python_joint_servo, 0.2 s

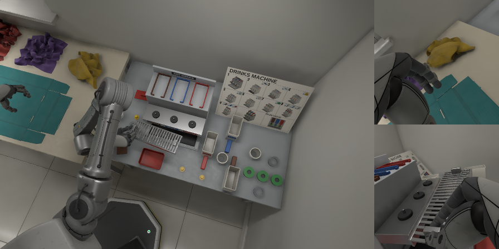R joints 100 75 -135 131 -105 109 58, 323 -512 181, 30 -72 -63, -86 -49 15, 1, tips 16 38 134, 17 60 135, 7 49 68, -11 47 60. L joints 89 18 -63 72 80 -62 10, 715 -175 269, 0 0 -100, -47 88 0, 67, tips 12 -9 134, 26 -92 136, 7 -93 135, -11 -44 71. Torso joints 631. Base. Camera -123 -491 1271, 26 -20 -94, -62 -78 0
right.servo_j([1.740, 1.301, -2.351, 2.287, -1.827, 1.895, 1.016])
right.gripper.move(0.001)
right.move_thumb(0.016, 0.038, 0.134)
right.move_index(0.017, 0.060, 0.135)
right.move_middle(0.007, 0.049, 0.068)
right.move_ring(-0.011, 0.047, 0.060)
left.servo_j([1.559, 0.310, -1.108, 1.256, 1.400, -1.080, 0.177])
left.gripper.move(0.067)
left.move_thumb(0.012, -0.009, 0.134)
left.move_index(0.026, -0.092, 0.136)
left.move_middle(0.007, -0.093, 0.135)
left.move_ring(-0.011, -0.044, 0.071)
torso.move(0.631)
base.move(0.000, 0.000, 0.000)

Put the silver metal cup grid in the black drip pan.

right.servo_j([1.627, 1.320, -2.395, 2.261, -1.943, 1.830, 1.039])
right.gripper.move(0.000)
right.move_thumb(0.020, 0.072, 0.118)
right.move_index(0.024, 0.028, 0.118)
left.move_middle(0.007, -0.092, 0.135)
